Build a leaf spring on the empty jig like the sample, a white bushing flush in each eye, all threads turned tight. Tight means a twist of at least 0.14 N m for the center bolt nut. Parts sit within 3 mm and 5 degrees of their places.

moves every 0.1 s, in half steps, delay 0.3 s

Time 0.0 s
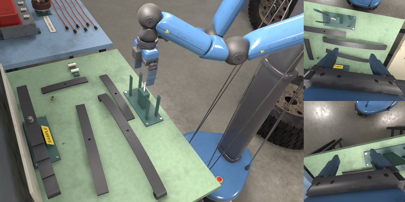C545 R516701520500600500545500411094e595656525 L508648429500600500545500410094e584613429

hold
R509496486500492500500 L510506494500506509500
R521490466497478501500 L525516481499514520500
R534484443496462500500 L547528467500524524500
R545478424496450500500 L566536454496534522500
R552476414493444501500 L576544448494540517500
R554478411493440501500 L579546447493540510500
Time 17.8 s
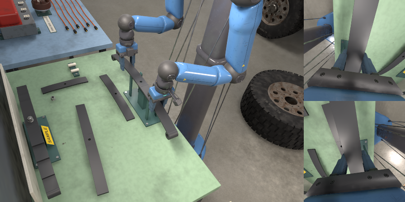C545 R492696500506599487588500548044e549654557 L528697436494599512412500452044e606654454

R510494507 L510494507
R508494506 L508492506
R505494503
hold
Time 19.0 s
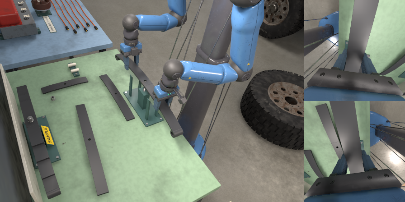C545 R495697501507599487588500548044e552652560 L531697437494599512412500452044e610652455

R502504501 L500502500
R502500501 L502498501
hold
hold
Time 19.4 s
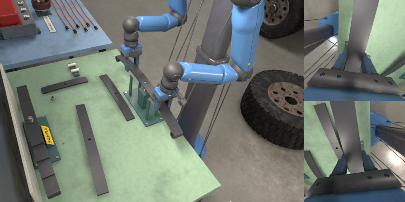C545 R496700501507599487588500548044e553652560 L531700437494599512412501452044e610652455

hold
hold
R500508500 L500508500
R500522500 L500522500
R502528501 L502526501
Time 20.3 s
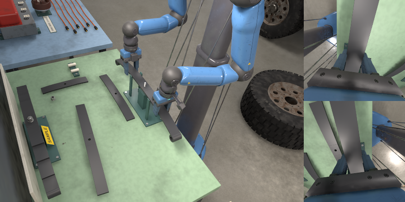C545 R495707501507599487588500548044e553652560 L531707437494599512412501452044e611652455

R502512501500498500518 L502510501500500500518
hold
L502500501
hold
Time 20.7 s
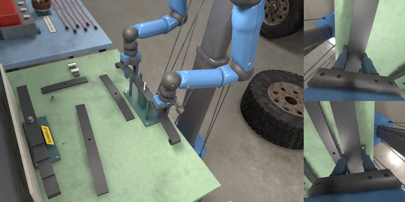C545 R495711501507599488588500548044e553652560 L531712437494599512412501452044e611652455

hold
R502500501500500500500
hold
hold
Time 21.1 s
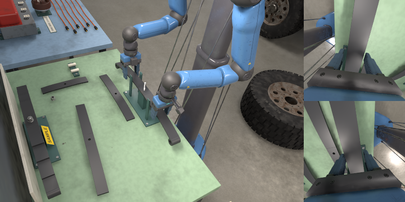C545 R495712501507599488587500549062e553652560 L531712437494599512412500452062e611652455

hold
R496478503 L498472499
R491456509 L488448496500500500496
R470454527502500501500 L459448483500502500500
R447464549504500502500 L430462470500504500500
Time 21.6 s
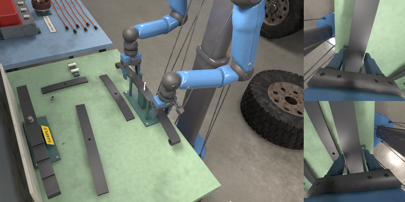C545 R495710502507599487587500548062e553652560 L531710437494599512412501452062e611652455

R433478562505500503500 L411486462500504500500
R429490566508500502500 L403506458500504500500
R426496567508500502500 L401514457500504500500
R427496570505500503500 L402516459500504500500
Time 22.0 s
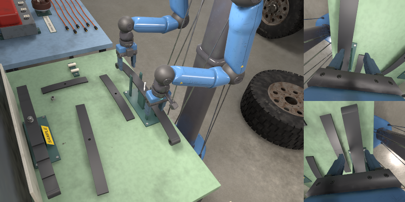C545 R486702511505599489587501548062e554653552 L518702432494599512411500454058e595656450

R429494571505500503500 L403516460497504501500
R429492571507500504500 L403516460497506501500
R428494568507500504500 L404516463499506502500
R426494567507500504500 L402518462499504502500
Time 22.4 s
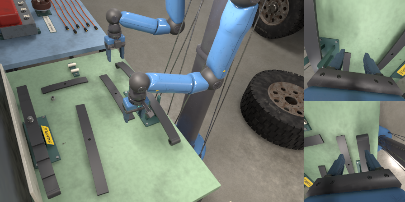C545 R470701526504600493588500548062e545656542 L495705422495599512410501457058e573657443

R429494566507500504500 L401522464499504502500
R435494563505500503500 L402526467499504502500
R451496546505500503500 L409532470499504502500
R468496531 L418536475499504502500
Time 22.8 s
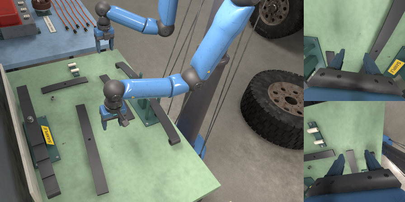C545 R454699542501600498588500548062e531658539 L474710414495599512408500461058e552652435

R483496516 L448538484499504502500
R494498506 L479538493
L496528500499502502500
R502498501 L500510500
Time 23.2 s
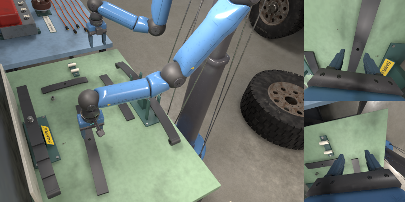C545 R446699549501600500588500548062e523658540 L456718408496599512407500464058e533642428

L500502500
hold
hold
hold
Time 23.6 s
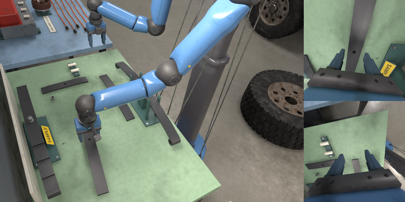C545 R446699549500600500588500548062e523658540 L456721408495599512407500465058e531641427

L501512503499500497500
L500524504
L498526504
L499522502
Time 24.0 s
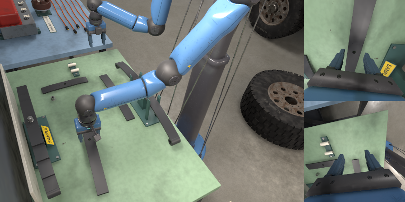C545 R445699549500600500588500548062e523658540 L456723408496599511407500464058e530641427

L499512502
hold
hold
L501500498500500500479
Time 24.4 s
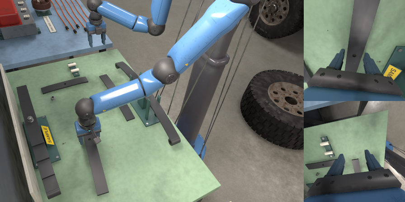C545 R445699549500600500588500548062e523658540 L455727409496599511407501464058e528639427

hold
hold
hold
hold
hold
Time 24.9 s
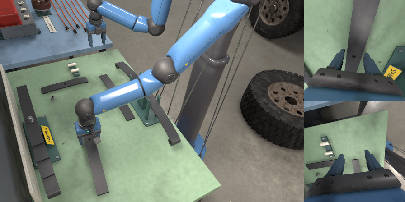C545 R445699549500600500588500548062e523658540 L455728409496599511407501464058e527638427

hold
hold
hold
hold
hold
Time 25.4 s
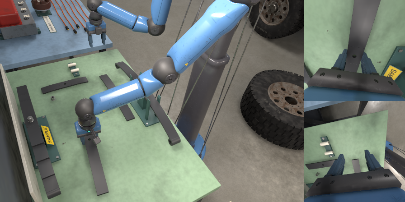C545 R446699549500600500588500548062e523658540 L456728409496599511407501465044e527638427

L500498500500500500490
hold
hold
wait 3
L505476507
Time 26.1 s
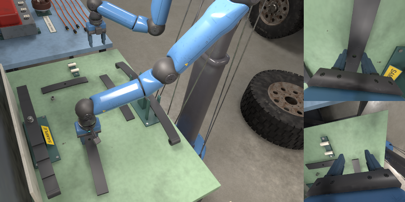C545 R445699549500600500588500548062e523658540 L456728409496599511407501465044e527638427

L515452519500498500500
L529438543499496502500
L550430567499496502500
L562432580502496501500
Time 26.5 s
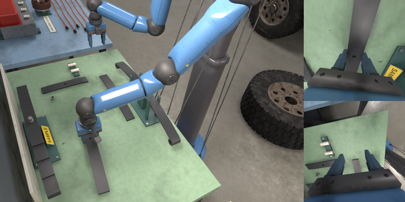C545 R445699549501600500588499548062e523658540 L457724411497599511407501464044e532642429

L560438579502496501500
L560446579502496501500
L558446578502496501500
L556444577502496501500
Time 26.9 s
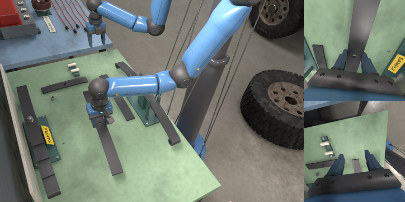C545 R446699549500600500588500548062e523658540 L469711426496599511409501459044e550652438

L559444576500496500500
L561446577500496500500
L563446578502496501500
L565450577
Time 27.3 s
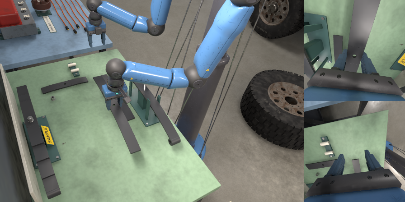C545 R445699549500600500588500548062e523658540 L482701443496599510411501455044e564656444

L572460574502498501500
L580472567
L580480558
L565488543
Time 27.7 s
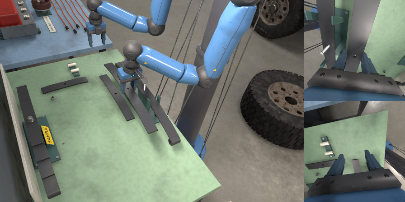C545 R445699549500600500588500548062e523658540 L497692460495599510412500452044e576658446

L544492528
L524492515
L508492506
hold
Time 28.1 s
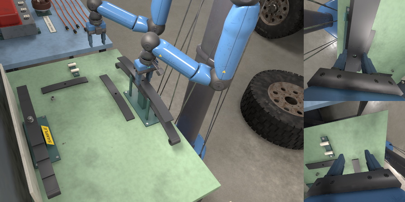C545 R446699549500600500588500548062e523658540 L511691469495599510412501452044e586658444

hold
hold
L502492501
hold
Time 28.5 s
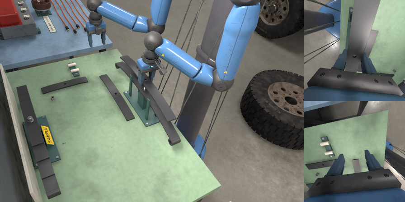C545 R445699549500600500588500548062e523658540 L512691470495599511412501452044e589657443

hold
L502492501
hold
hold
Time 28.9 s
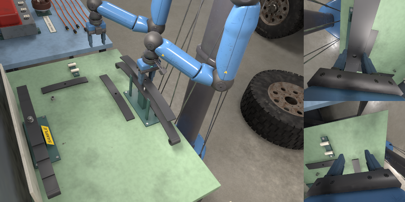C545 R445699549500600500588500548062e523658540 L513691470495599511412501452044e589657443

hold
L503492499
L504494497500498500500
L503498499
L502500501
L502502501
L502504501
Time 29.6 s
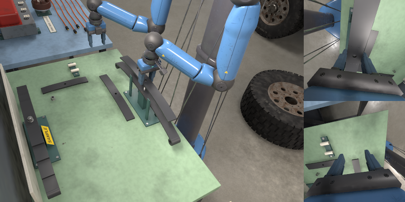C545 R445699549500600500588500548062e523658540 L513691470495599511413501451044e589657443

L503504499
L501502498
L503500499
hold
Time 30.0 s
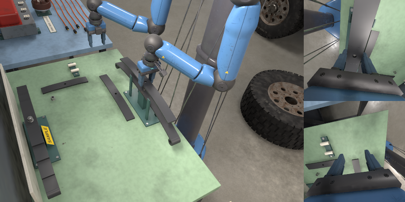C545 R445699549500600500588500548062e523658540 L513694470495599511413501452044e590657442

hold
L503504499
L503516499
L503522499
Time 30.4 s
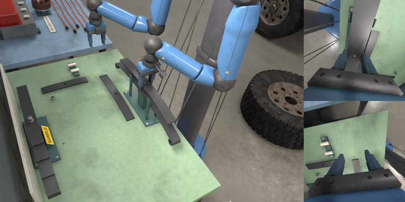C545 R445699549500600500588500548062e523658540 L513695470495599511413501452044e590657442

L503522499
L503520499
L503514499
L503508499
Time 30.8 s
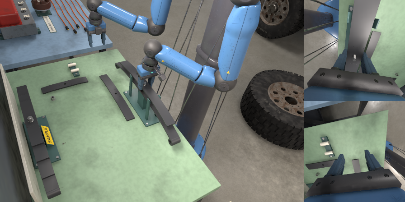C545 R445699549500600500588500548062e523658540 L513701470495599510412501452044e591657442

L503510499500500500514
hold
hold
hold
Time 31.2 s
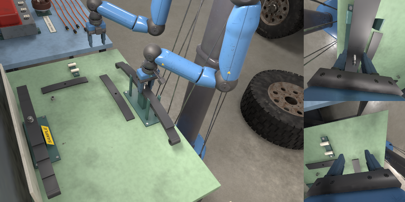C545 R445699549500600500588500548062e523657540 L513704470494599510412500452044e592657442

hold
L500502500
hold
hold
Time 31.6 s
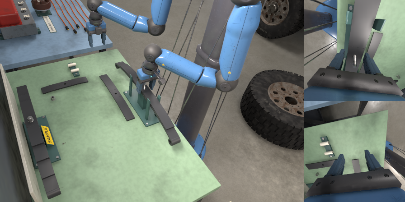C545 R445699549500600500588500548062e523658540 L513705470495599511412500452058e592657442

R511506479500500500496 L503474499
R522514455498500499500 L503450490
R533520434496500498500 L510442464498500499500
R541524418496500498500 L519446438
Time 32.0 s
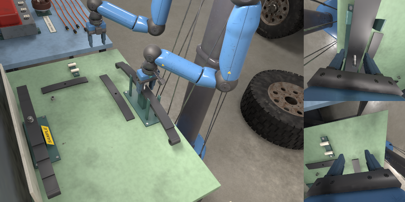C545 R446699548500600500588500548062e524658540 L513703470495599511412501452058e592657442

R547526412496500498500 L528464417496500498500
R547524412494500499500 L533486407
R545526411494500499500 L533496402496500498500
R545526411495500497500 L533500400495500497500
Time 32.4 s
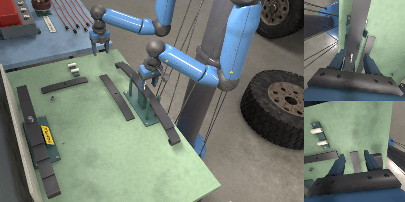C545 R455705531502600498588499548058e533658540 L517692458495599510412501452058e596656443

R545528411495500497500 L533502400
R542528411495500497500 L531504399495500497500
R543526410495500497500 L531504399
R543526410495500497500 L533506400495500497500
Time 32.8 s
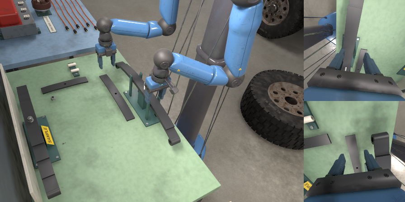C545 R465710511503600495588500548058e537657543 L524691436496600508412501452058e600655450

R540532415495500497500 L533508400
R536538424494500499500 L533510400495502497500
R523538451 L531512399
R508534480496500498500 L530514400495500497500
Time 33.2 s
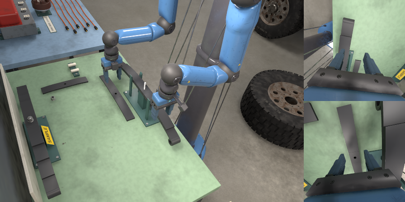C545 R474717492505600492587500548058e535657545 L531692414498600506413501451058e595656456

R501522494 L533514400
R501510498 L532514401495500497500
L530514405495500497500
R500500500 L528514413
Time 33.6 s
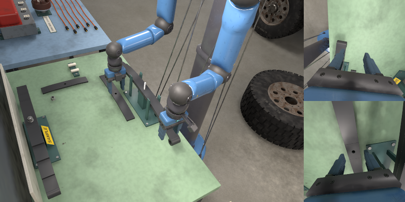C545 R478724485506599490587500548058e534657544 L537695395499600504412501452058e588657453

L523512431496500498500
L515510449
L508506472
L503502490
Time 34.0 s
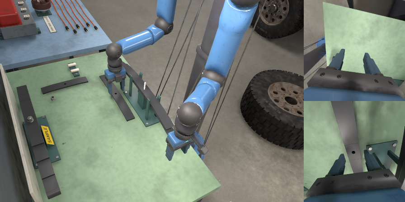C545 R478725485506599490587500548058e533657544 L544698374500600501412501452058e579658443

hold
hold
hold
hold
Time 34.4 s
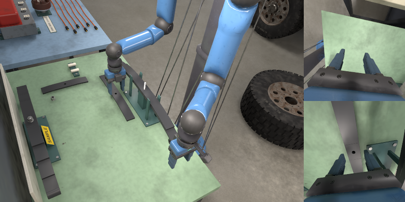C545 R478725485506599489587500548058e533657544 L545699370500600501412501452058e578658440

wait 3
L498498499
hold
L500500500
hold
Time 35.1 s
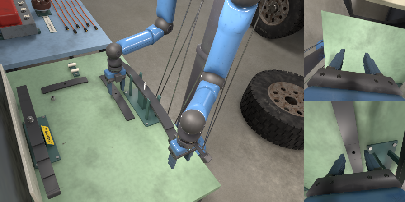C545 R478725485506599489587500548058e533657544 L545699370500600501412501452058e578658440

R500502500
R498512499
R497522501
R497524501
R498520499
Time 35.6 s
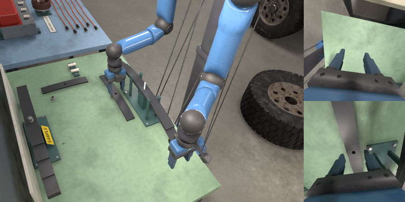C545 R477726485506599490587500549058e533657544 L545699370500600501412501452058e578658440

R500512500
hold
hold
R500498500500500500479
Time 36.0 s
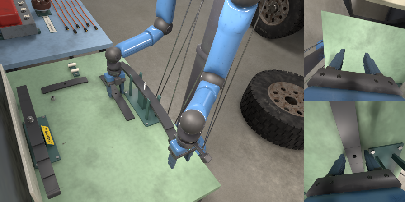C545 R477730485506599490587500549058e532658543 L545699370500600501412501452058e578658440

hold
R500500500
hold
hold
hold
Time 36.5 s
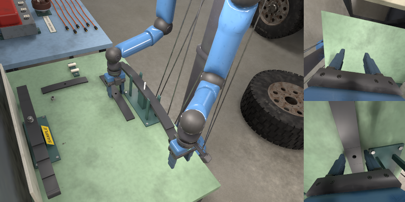C545 R477730485506599490587500549057e532658543 L545699370500600501412501452058e578658440

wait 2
R504476497500500500490
R507452490
R518430471
R534416457
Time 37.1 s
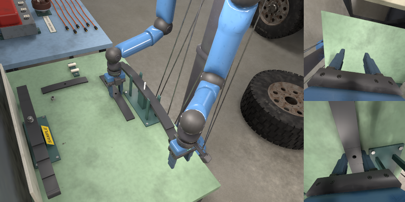C545 R478729485506599490587500548044e533658544 L545699370500600501412501452058e578658440

R540412449
R541416447
R541418447
R543420448
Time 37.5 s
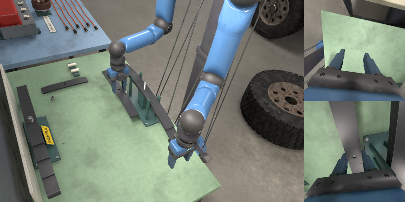C545 R484713477505599490588500548044e532658544 L545699370500600501412501452058e578658440

R554424458498500499500
R569432473
R579450496
R582468516
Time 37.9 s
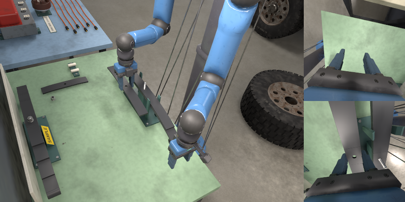C545 R492699467505599490588500548044e529658541 L545699370500600501412501452058e578658440

R565484523
R542492520
R521494511
R509494505
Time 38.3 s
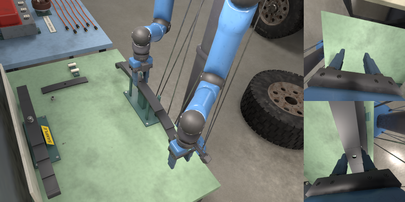C545 R510691468505599490588500548044e530657546 L545699370500600501412501452058e578658440

hold
hold
hold
hold
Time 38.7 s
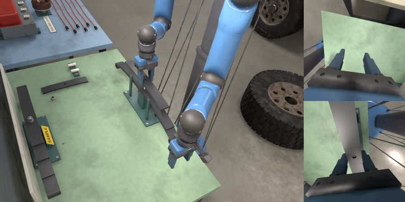C545 R513691470506599490588500548044e531657549 L544699370500600501412501452058e578658440

hold
hold
hold
R500496500
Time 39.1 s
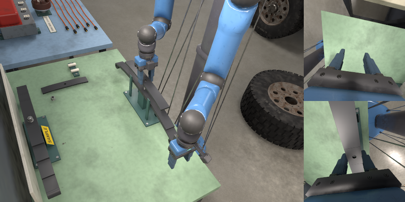C545 R513691470506599490588500548044e531657549 L545699370500600501412501452058e578658440

R499498502
R501502503
R502504501
R502506501
R501506503
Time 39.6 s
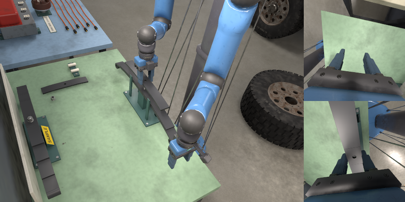C545 R513691470506599490588500548044e531657549 L545699370500600501412501452058e578658440

R501504503
R500500500
R500496500
hold
